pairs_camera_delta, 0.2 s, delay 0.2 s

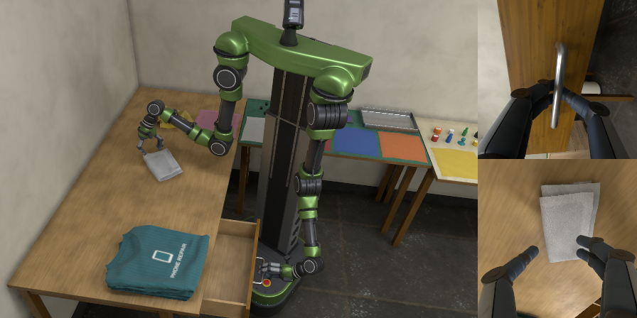R -437 -49 1902, 4 72 69, 83 -41 38, 58, tips 0 -38 145, 12 37 146, -12 37 147. L 97 493 1673, -99 -4 13, 6 76 64, 0, tips 0 6 143, 12 -1 144, -12 -1 144. Base. Camera 2113, 5 -76 -65

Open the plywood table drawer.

R: position x=+0 y=+0 z=+0 rotation rx=+0.0 ry=+0.0 rz=+0.0 grip=+1 thumb thumb_x=+0 thumb_y=+0 thumb_z=+0 index index_x=+0 index_y=+0 index_z=+0 middle middle_x=+0 middle_y=+0 middle_z=+0 | L: position x=+40 y=+3 z=-2 rotation rx=+0.1 ry=+0.1 rz=+0.0 grip=+1 thumb thumb_x=+0 thumb_y=-17 thumb_z=-9 index index_x=+0 index_y=+11 index_z=-5 middle middle_x=+0 middle_y=+17 middle_z=-11 | base forward=+0 left=+0 turn_left=+0.0
